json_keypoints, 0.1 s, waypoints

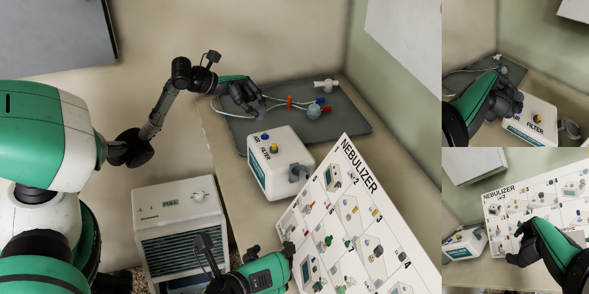R 500 -100 143, 26 81 -52, 96 -19 20, 28, tips 15 17 125, 15 76 125, 6 44 74, -10 40 66, -21 39 60. L 563 300 197, 56 -49 -67, -66 -75 0, 13, tips 15 -27 124, 15 -65 125, 7 -45 62, -10 -43 56, -22 -41 51. Base. Camera 363 -643 867, 8 77 -64, 99 -15 -7
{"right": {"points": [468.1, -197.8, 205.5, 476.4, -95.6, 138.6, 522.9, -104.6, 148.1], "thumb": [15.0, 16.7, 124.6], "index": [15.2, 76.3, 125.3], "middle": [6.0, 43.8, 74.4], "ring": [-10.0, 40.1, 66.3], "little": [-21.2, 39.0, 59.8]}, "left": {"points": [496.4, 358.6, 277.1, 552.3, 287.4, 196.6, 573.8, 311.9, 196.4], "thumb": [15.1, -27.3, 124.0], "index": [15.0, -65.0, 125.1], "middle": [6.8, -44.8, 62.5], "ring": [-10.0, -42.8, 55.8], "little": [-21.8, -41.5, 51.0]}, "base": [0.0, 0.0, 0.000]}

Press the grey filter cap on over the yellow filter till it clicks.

{"right": {"points": [468.2, -197.8, 205.4, 476.7, -95.6, 138.6, 522.8, -104.6, 148.0], "thumb": [15.0, 16.5, 124.6], "index": [15.0, 76.4, 125.3], "middle": [6.0, 43.9, 74.5], "ring": [-9.2, 40.2, 66.3], "little": [-20.5, 39.1, 59.9]}, "left": {"points": [515.4, 320.7, 254.4, 564.5, 245.0, 174.6, 580.0, 257.7, 174.6], "thumb": [16.6, -48.6, 117.1], "index": [18.4, -43.7, 117.9], "ring": [-10.2, -43.1, 55.6], "little": [-21.4, -41.5, 51.0]}, "base": [0.9, -0.1, 0.000]}
